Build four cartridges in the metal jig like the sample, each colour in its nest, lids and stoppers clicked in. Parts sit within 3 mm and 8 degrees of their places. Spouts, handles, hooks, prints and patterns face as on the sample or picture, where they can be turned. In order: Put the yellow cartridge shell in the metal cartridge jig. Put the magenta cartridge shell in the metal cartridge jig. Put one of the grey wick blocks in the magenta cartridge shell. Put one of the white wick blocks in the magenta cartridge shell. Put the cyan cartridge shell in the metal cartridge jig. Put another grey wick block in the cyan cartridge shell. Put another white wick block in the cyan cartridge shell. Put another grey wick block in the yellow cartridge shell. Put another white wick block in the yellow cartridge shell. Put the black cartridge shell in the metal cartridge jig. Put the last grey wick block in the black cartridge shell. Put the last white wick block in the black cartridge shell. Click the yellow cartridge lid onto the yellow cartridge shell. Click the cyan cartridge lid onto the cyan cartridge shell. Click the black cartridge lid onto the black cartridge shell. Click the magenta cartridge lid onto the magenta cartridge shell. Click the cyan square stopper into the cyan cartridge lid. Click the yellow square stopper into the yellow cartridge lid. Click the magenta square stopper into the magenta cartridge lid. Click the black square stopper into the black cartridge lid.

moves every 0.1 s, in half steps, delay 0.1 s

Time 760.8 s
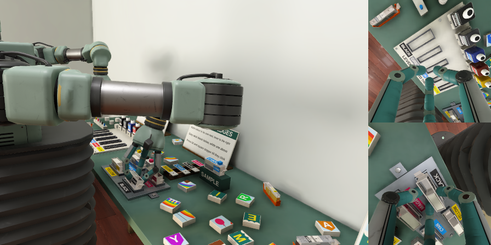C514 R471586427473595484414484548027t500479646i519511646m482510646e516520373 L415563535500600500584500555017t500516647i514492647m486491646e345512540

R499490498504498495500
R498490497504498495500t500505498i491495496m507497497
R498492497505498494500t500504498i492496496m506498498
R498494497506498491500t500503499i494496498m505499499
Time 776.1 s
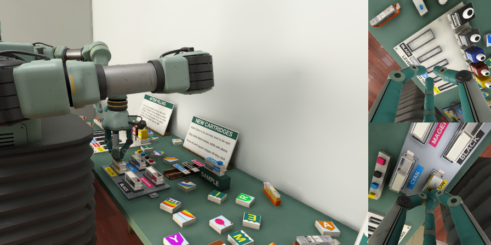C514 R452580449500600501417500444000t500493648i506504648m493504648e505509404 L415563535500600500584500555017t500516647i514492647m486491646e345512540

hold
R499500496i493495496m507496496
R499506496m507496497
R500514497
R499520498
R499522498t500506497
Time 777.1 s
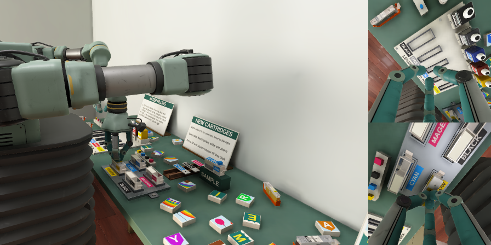C514 R452582449500600501417500444000t500495647i505504647m494504647e505511405 L415563535500600500584500555017t500516647i514492647m486491646e345512540

R499534496498500501500t500522486
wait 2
R499514496
R502496496
R512486496496496501500
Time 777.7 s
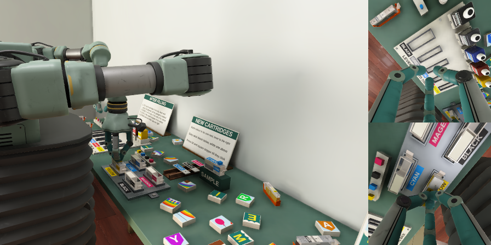C514 R452582449500600501417500444000t500495646i505504646m495504646e505511404 L415563535500600500584500555017t500516647i514492647m486491646e345512540

R528478497492492499500
R553480498483484498500
R577486500478478497500
R594494502472472496500
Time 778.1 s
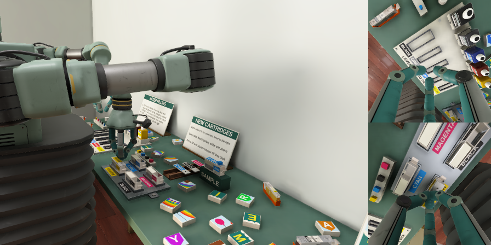C514 R459580449501600493421497439000t500495647i505504647m494504647e505506403 L415563535500600500584500555017t500516647i514492647m486491646e345512540

R602494503471470494500i473484478m526485479
R602496503471468492500t500513491i482489486m517490486
R601496502470468490500t500495498i501500496m499500496
R601496502470468487500t500483500i514507500m486508500
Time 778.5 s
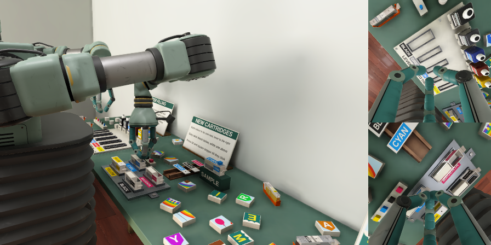C514 R475579450506597478431488429000t500495647i505504647m494504647e504500404 L415563535500600500584500555017t500516647i514492647m486491646e345512540

R601494502472470486500t500482501i516509501m485509501
R598496501475470486500t500486501
R590500500478472487500t500495500i507504501
R566514498483478490500t500499500
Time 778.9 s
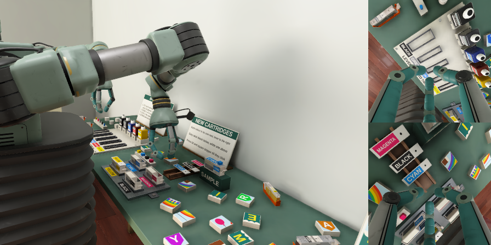C514 R493578450518591463444479420028t500477647i519511647m481511646e499495409 L415563535500600500584500555017t500516647i514492647m486491646e345512540

R540524497490486493500
R516522498
hold
hold
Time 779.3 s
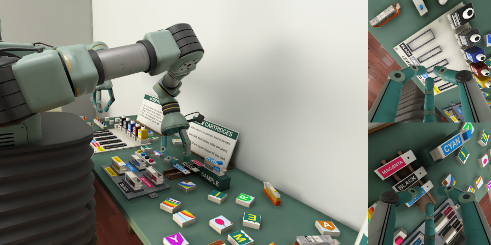C514 R503582450527587458452474416032t500476647i521512647m479512647e497497413 L415563535500600500584500555017t500516647i514492647m486491646e345512540

hold
hold
hold
R499512496
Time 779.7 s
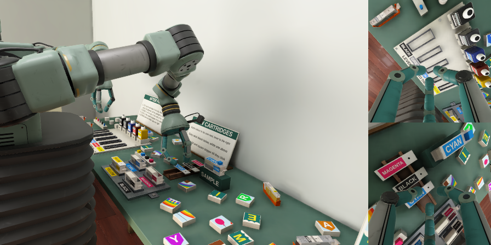C514 R503582450527587458452475416032t500476647i521512647m479512647e497497413 L415563535500600500584500555017t500516647i514492647m486491646e345512540

R499526496499500498500
R499534496
R500530497
R499520498
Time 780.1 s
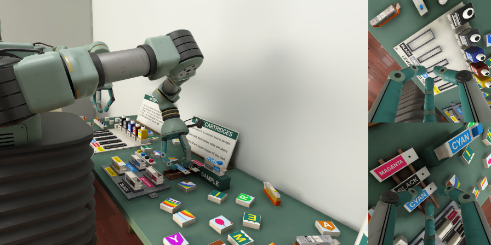C514 R503587450527586458452474416032t500476647i521512647m479512647e497499414 L415563535500600500584500555017t500516647i514492647m486491646e345512540

R500510497
hold
hold
Rt500501499i498499499m501499499
Rt500504499i495497498m504497498
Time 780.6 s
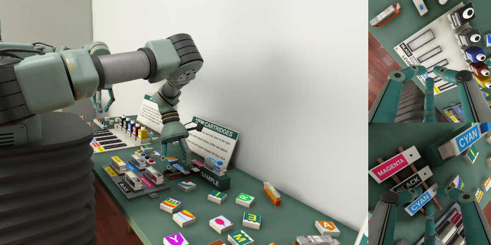C514 R503589450527586458452474416032t500476647i521512647m479513647e497502415 L415563535500600500584500555017t500516647i514492647m486491646e345512540

hold
hold
Rm502499500
Rt500499500i502501501m498501501
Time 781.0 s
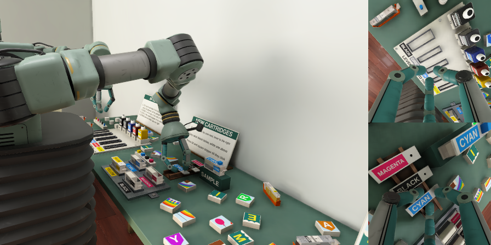C514 R503589450527586458452474416024t500479646i516509645m483510645e497502415 L415563535500600500584500555017t500516647i514492647m486491646e345512540

Rt500501500i499499500m501499500
Rt500502500i498499500
R498492497
R498480497m502499500
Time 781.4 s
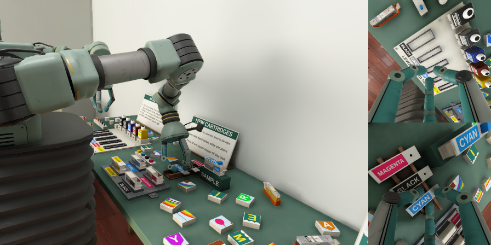C514 R503589450527586458452474416022t500480646i516509645m483510645e497502415 L415563535500600500584500555017t500516647i514492647m486491646e345512540

R499468498t500502499i498499499
R500462497m502498499
R499468498t500502499i499499500m502498499
R498480497
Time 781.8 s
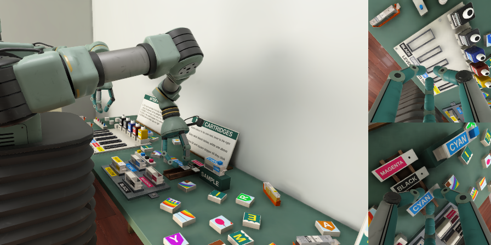C514 R503584450527586458452474416020t500481646i514508645m483510646e497498414 L415563535500600500584500555017t500516647i514492647m486491646e345512540

R499490498
hold
R500498497
Rt500502500
